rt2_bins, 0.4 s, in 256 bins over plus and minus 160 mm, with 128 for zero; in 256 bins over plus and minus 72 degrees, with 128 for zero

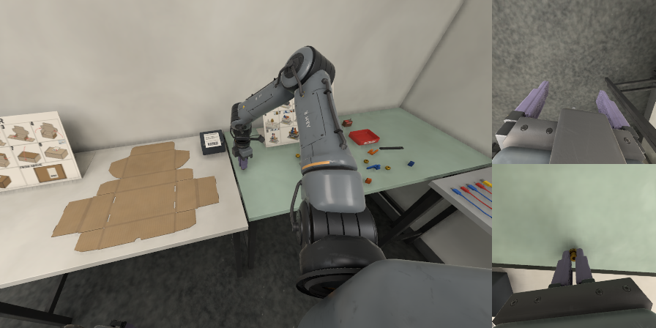R 249 -713 828, 0 0 -100, -57 82 0, 13. L 488 -49 775, 0 0 -100, 0 -100 0, 94. Base. Head -84 44. Camera 169 -82 1447, 8 -72 -69, -99 -10 0

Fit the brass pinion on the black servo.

0 77 121 154 128 128 127 255 128 128 128 128 128 128 0 128 128 128 128 128
